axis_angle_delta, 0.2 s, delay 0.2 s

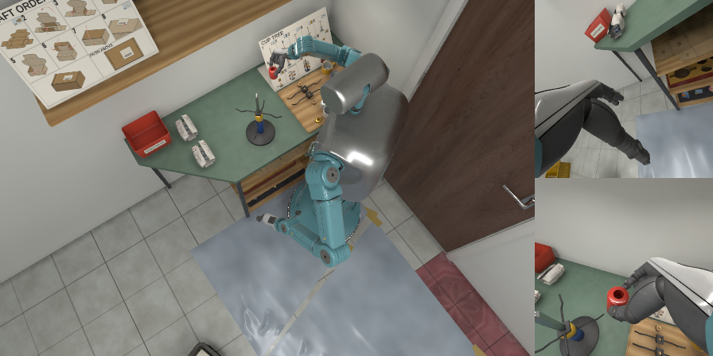R 462 -216 1154, 18 49 -85, 81 -57 -16, 20, tips 16 23 124, 15 70 125, 7 45 63. L 189 360 800, 0 0 -100, -100 0 0, 96, tips 15 12 123, 21 -106 124, 4 -106 125. Base. Camera -52 740 2586, 19 -31 -93, -89 -46 -3

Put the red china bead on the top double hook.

right position: 0.8 9.4 3.8; rotation: -0.04 -0.40 0.92 15.3; gripper: 0.4; thumb: 0.1 1.2 -0.3; index: 0.1 -1.2 -0.3; middle: 0.0 0.0 0.0
left position: 0.0 0.0 0.0; index: 0.0 0.0 0.0; middle: 0.0 0.0 0.0
base: 0.0 0.0 0.0
